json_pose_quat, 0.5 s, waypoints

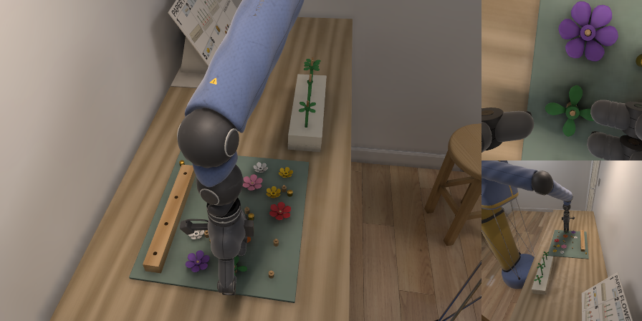R 660 178 44, -1 0 -100, 30 -95 -1, 47, tips 0 -35 159, 15 34 160, -15 34 160. Base. Camera 427 575 817, 31 -63 -71, -92 -38 -6
{"arm": {"position": [0.660, 0.178, 0.044], "rotation": [0.002, -0.988, -0.152, 0.005], "gripper": 0.047, "thumb": [0.000, -0.035, 0.159], "index": [0.015, 0.034, 0.160], "middle": [-0.015, 0.034, 0.160]}, "base": [0.000, 0.000, 0.000]}

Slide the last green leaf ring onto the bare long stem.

{"arm": {"position": [0.661, 0.176, 0.036], "rotation": [-0.001, -0.991, -0.131, 0.003], "gripper": 0.045, "index": [0.015, 0.032, 0.160], "middle": [-0.015, 0.032, 0.160]}, "base": [0.000, 0.001, 0.001]}
